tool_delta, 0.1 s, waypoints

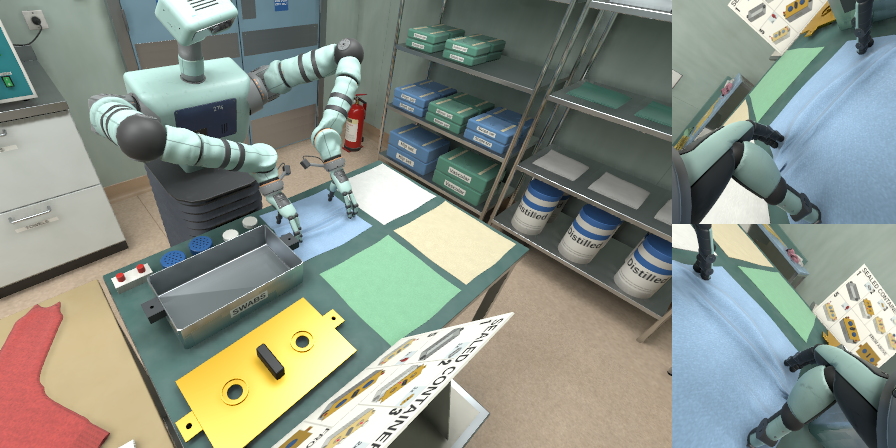R -90 659 738, 1 100 -1, 64 -2 -77, 81, tips 12 -10 103, 18 89 104, 3 90 105. L 55 661 859, 1 100 -1, -64 1 77, 81, tips 13 10 103, 18 -89 104, 3 -90 105. Base. Camera 1517, 4 65 76, 100 -6 0

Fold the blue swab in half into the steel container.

R499500502500500500499t499500500i500500500m500500500 L499500504499500499500t500500501i500500500m500499500 B500501500
